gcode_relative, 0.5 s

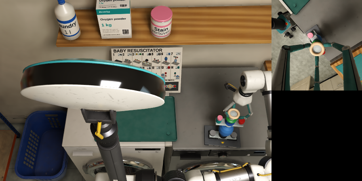R 422 -512 290, 0 0 -100, 39 -92 0, 53, tips 0 -32 199, 29 18 199, -29 17 199. Base. Camera -262 -110 1564, 54 6 -84, 4 -100 -4

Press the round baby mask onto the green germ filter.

G91 G1 X0.7 Y-0.9 Z6.9 A0.0 B0.0 C0.0 S38.4
